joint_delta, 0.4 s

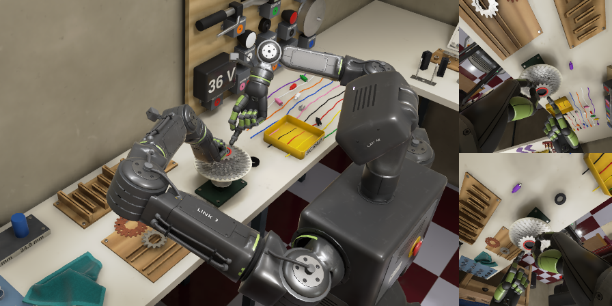R joints 94 53 -88 83 131 -84 117, 491 -166 206, -12 97 -21, -11 -23 -97, 0, tips 33 78 95, 29 111 121, 5 41 64, -10 37 59, -22 37 54. L joints 111 20 -110 90 136 -43 149, 484 -109 207, 7 -97 -22, 14 -21 97, 0, tips 32 -78 94, 29 -109 122, 5 -40 64, -10 -37 59, -22 -38 55. Torso joints 372. Base. Camera -210 768 1067, 47 -62 -63, -77 -64 5

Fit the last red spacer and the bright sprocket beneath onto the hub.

R491503501499502505490500t500500500i500494502m500499500r500500501l500500500 L490501501505497514496500t500500500i499507502m500500501r500500500l500501500 B500500500
